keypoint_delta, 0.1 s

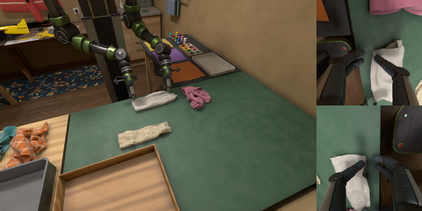R -178 569 669, 6 98 -18, -35 18 92, 21, tips 0 -20 145, 12 19 147, -12 19 147. L 38 567 737, 4 99 -12, 18 -12 -98, 22, tips 0 20 146, 12 -19 147, -12 -19 147. Base. Camera 600, -3 70 72, 100 4 0

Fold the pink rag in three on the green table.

R500494501494507523497500515t500500500i500500500m500500500 L500496502492504521494497513t500500500i500500500m500500500 B500500500
